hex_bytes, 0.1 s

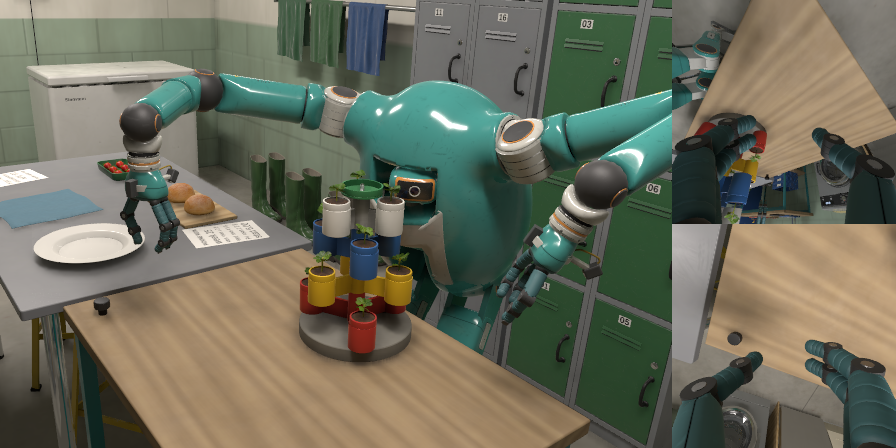R -350 490 1184, 1 100 0, 89 -1 -46, 46, tips 0 -32 145, 12 31 146, -12 31 146. L 295 474 927, -42 90 11, -25 0 -97, 61, tips 0 40 146, 12 -39 147, -12 -39 147. Base. Camera 675, 1 35 94, 100 -3 0

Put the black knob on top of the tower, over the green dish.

7B471A8B080280E8BEA1C80080080080080080080080080080080080080080080081F800800800800800800800800800800800800
